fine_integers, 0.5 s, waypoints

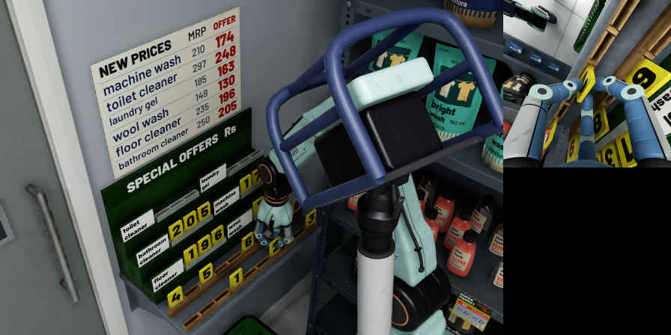R 368 -49 919, 0 0 -100, 100 -1 0, 16, tips 0 -15 147, 14 8 147, -14 8 147. Base. Camera -254 697 1954, 54 -56 -63, -73 -69 0
36829,-4877,91898,-22290,-22110,40,1577,0,-1530,14686,1436,832,14669,-1365,788,14702,0,0,0

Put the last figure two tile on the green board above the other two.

36849,-4872,91858,-22298,-22115,27,0,0,-1276,14638,556,391,14630,-447,267,14684,-5,11,0
